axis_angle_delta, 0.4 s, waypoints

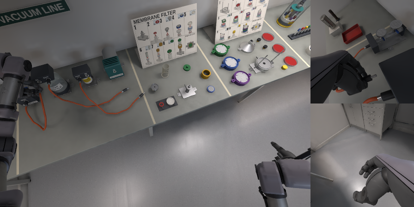R 396 -468 207, 70 3 -71, -39 -82 -41, 45, tips 15 17 124, 23 77 126, 5 77 125, -11 40 66, -27 38 59. L 412 679 182, 30 -28 -91, 64 -65 41, 8, tips 13 -34 124, 21 -57 126, 5 -58 125, -12 -42 56, -28 -39 51. Base. Camera 217 14 827, 38 9 -92, 24 -97 0

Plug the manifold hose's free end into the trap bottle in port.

right position: 0.0 0.0 0.0; rotation: 0.69 0.42 0.58 0.1; gripper: 4.5; thumb: 0.0 -0.1 0.0; index: 0.0 0.0 0.0; middle: 0.0 0.1 0.0; ring: 0.0 0.0 0.0; little: 0.0 0.0 0.0
left position: 1.5 0.9 -0.1; rotation: 0.87 0.02 0.49 0.7; gripper: 0.0; thumb: 0.6 -2.9 -1.3; index: -0.2 1.8 -0.7; middle: 0.0 1.4 -0.7; ring: 0.0 0.0 0.0; little: 0.0 0.0 0.1
base: 0.0 0.0 0.0
